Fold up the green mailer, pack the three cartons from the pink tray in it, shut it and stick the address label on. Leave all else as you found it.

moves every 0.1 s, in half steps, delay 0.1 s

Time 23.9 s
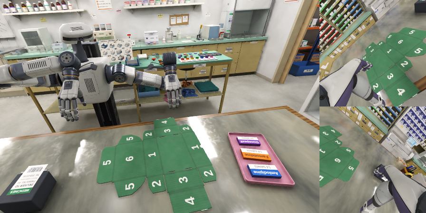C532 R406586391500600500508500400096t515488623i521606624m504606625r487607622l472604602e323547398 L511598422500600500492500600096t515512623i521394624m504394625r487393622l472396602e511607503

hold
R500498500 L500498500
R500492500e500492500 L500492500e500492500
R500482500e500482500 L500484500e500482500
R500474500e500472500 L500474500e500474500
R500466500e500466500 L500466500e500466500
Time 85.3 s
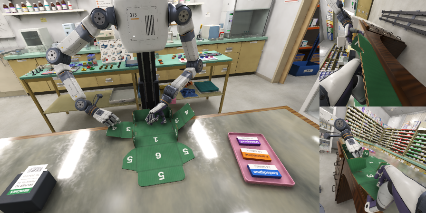C532 R432632422551586504572460443031t516515607i516578608m507543574r490540566l478540559e351545473 L490640423505584446599503514031t512485607i516422607m506456574r490460566l478461560e561580511

R561400494
R576406498501500496500
R589418499501500493500r500499500 Lt514504502
R602434503503500489500t503504498
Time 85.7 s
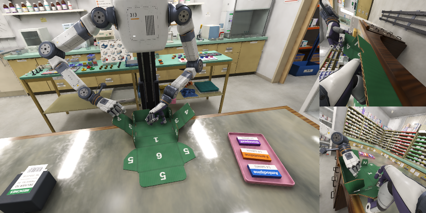C532 R447613422552585504572459444033t512513609i516578608m507543574r490541568l478540559e348536468 L490640422504584446599504514030t512484607i516422607m506456574r490460566l478461560e561580511

R608448503503500486500 Lt514504502
R603466505504502484500t507507496
R591480501504502484500
R549488497t511511493 Lt515504502i500499501
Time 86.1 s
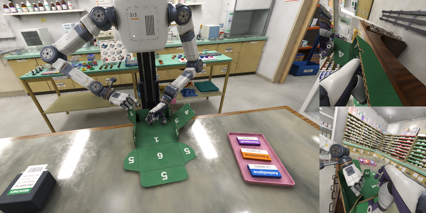C532 R466605423559580505568453444029t515517607i516578608m507543574r490540567l478540559e353544463 L490640422504584446599504514030t513484607i516422607m506456574r490460566l478461560e562580511

R496498496503502500500t505504496 L503526508
R440496493502502507500t502501497 L502514510
R406492491500502514500t500499498 L500494508
R406480491498500520500t499496500 L500458508e513494510
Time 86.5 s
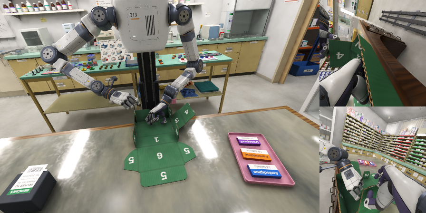C532 R458605422557582505569456443024t520522604i516578608m507543574r490540566l478540559e349538464 L490639423504585447599503514032t518485608i516421608m506456574r490460566l478461560e562580512

R428466492499498524500t498495500 L503422506e514492511
R462468491499498521500t497495502 L503410500t498499500e511492508
R481478485498500520500t497496502 L503426500t493497499e506496506
R495486485498500517500t498497501 L500440500t492497498e501498501
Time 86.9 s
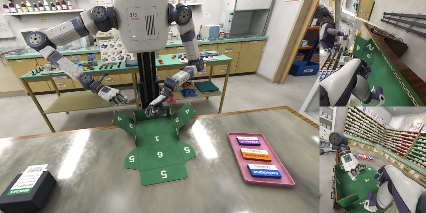C532 R448599421544590504575465444028t517517606i516578608m507543574r490540566l478540559e345521459 L491625424504585447599504514033t523487609i516421608m506456574r490460566l478461560e564579513

R495486479498500517500 L499440499t493498498e501500499
R499488477500500517500 L499436499t495499499e501500496
R497494475499500518500 L501436499
R498496482499500513500 L501456499
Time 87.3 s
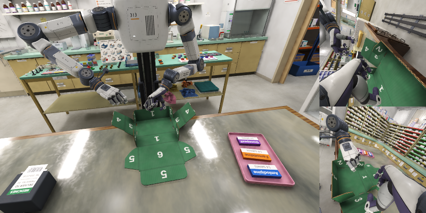C532 R447597416534594503579474444030t516516607i516578608m507543574r490540566l478540559e347511448 L491612424503585447599505514031t516485607i516421608m506456574r490460566l478461560e564579513

L500482500
hold
R499502501
hold
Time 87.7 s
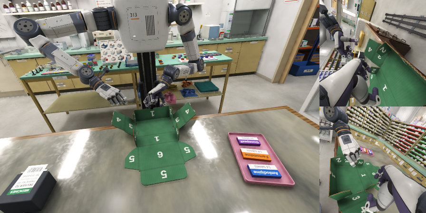C532 R447597415531595503579475444030t516516607i516578608m507543574r490540566l478540559e348509446 L491610424504585447599505514031t516485607i516421608m506456574r490460566l478461560e564579513

hold
hold
L501502499
R500500503
hold
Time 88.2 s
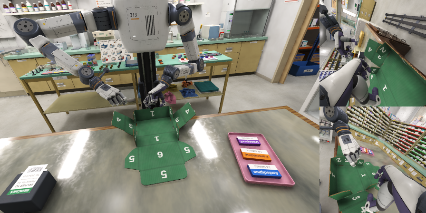C532 R447597415531595503579475444030t516516607i516578608m507543574r490540566l478540559e348510446 L491610424503585447599505514031t516485607i516421608m506456574r490460566l478461560e564579513

hold
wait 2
Rt501498504i499503506
Rt503491512i498511514
Rt499482516i499521516
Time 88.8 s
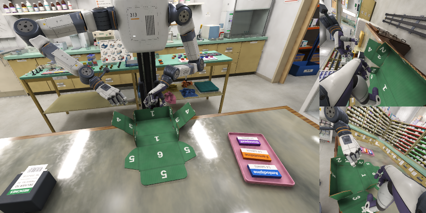C532 R447597415531595503579475444032t516515609i515581611m507543574r490540566l478540559e348510446 L491610423503585447599505514031t516485607i516421608m506456574r490460566l478461560e564579513

Rt498477512i500522509
Rt499481505
Ri501506499
Rt500496499
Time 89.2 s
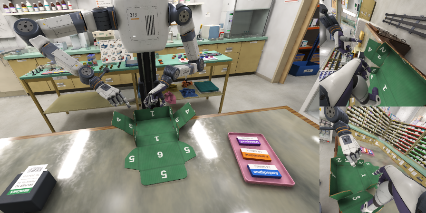C532 R447597415531595503579475444069t516490624i515605624m507543574r490540566l478540559e348510446 L491610423503585447599505514031t516485607i516421608m506456574r490460566l478461560e564579513

hold
hold
Rt499499500
Lt501502505i499496507
Lt502510513i498487515
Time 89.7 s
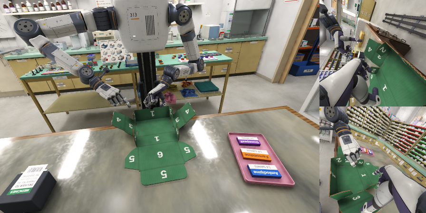C532 R447597415531595503579475444072t515488623i515606623m507543574r490540566l478540559e348510446 L491610423503585447599505514031t516485607i516421608m506456574r490460566l478461560e564579513

Lt501519516i499478515
Lt499524511i501480508
Lt498517504
Lt499509499i501496499
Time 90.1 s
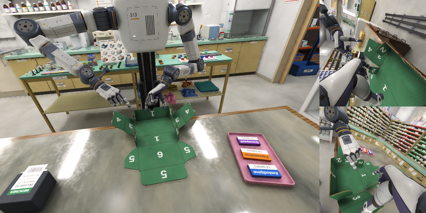C532 R447597415531595503579475444072t515488623i515606623m507543574r490540566l478540559e348510446 L491610423503585447599505514065t516506624i515397624m506456574r490460566l478461560e564579513

Lt499503499
Li500499500
hold
R500502497499498501500t500505501i500492502 Lt500494502i500508502
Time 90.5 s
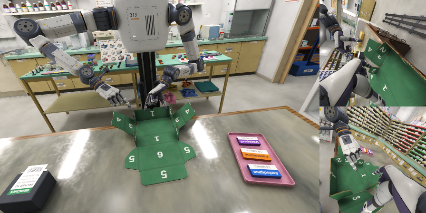C532 R447597415531595503579475444072t515488623i515606623m507543574r490540566l478540559e348510446 L491610423503585447599505514072t515512623i515394623m506456574r490460566l478461560e564579513

R507506490496496504500 Lt500491503i500513503m500500499r500500499l501500499
R515510478493492507500t500509501i500489502 Lt500491501i500505501m500501500r499500500l501500500
R527518463488488513500t500507501 Lt500491500i500505500m500500501
R534524450483482517500t500513500i500488500 Lt500492499i500509499m500500501r500500501
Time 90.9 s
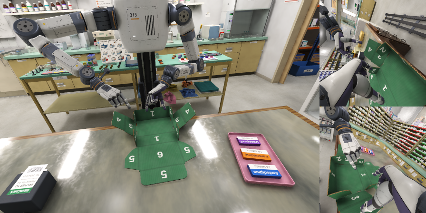C532 R448598413528596501582476448059t515495624i515596626m507543574r490540566l478540559e352509440 L491610424504585447599505514057t515502625i515403626m506457574r490460566l479461559e564579513

R540530444479480519500t500512500i500490500 Lt500491499i500511499
R541530443478478520500t500511500i500490500 Lt500498500i500502500m500500499
R541530443478478520500t500511500 Lt500499500i500502500
R540528444478478520500t500504500i500496500r500500499 Lt500489500i500513500
